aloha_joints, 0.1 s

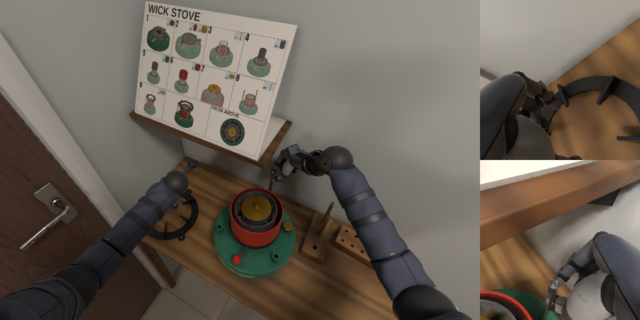R joints 34 13 -31 87 41 -66 26, 598 -8 225, -13 46 -88, 97 26 -1, 1, tips 15 35 124, 16 57 126, 7 44 65, -10 42 58, -22 41 52. L joints 20 25 -26 81 -7 -91 91, 535 356 70, 0 0 -100, -31 -95 0, 41, tips 15 -8 125, 15 -86 126, 6 -44 74, -10 -40 66, -21 -39 60. Torso joints 829. Base. Camera 129 14 771, 68 12 -72, 18 -98 0
[0.352, 0.432, -0.455, 1.418, -0.114, -1.583, 1.584, 0.43, 0.015, -0.008, 0.125, 0.015, -0.086, 0.126, 0.006, -0.044, 0.074, -0.010, -0.040, 0.066, -0.021, -0.039, 0.060, 0.599, 0.219, -0.547, 1.513, 0.709, -1.156, 0.456, 0.01, 0.015, 0.035, 0.124, 0.016, 0.057, 0.126, 0.007, 0.044, 0.065, -0.010, 0.042, 0.058, -0.022, 0.041, 0.052, 0.829, 0.000, 0.000, 0.000]

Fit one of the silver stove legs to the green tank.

[0.352, 0.432, -0.455, 1.419, -0.114, -1.583, 1.584, 0.44, 0.015, -0.008, 0.125, 0.015, -0.086, 0.126, 0.006, -0.044, 0.074, -0.010, -0.040, 0.066, -0.021, -0.039, 0.060, 0.590, 0.221, -0.548, 1.509, 0.709, -1.145, 0.449, 0.00, 0.015, 0.042, 0.122, 0.017, 0.050, 0.123, 0.007, 0.044, 0.065, -0.010, 0.042, 0.057, -0.021, 0.041, 0.052, 0.829, 0.000, 0.000, 0.000]
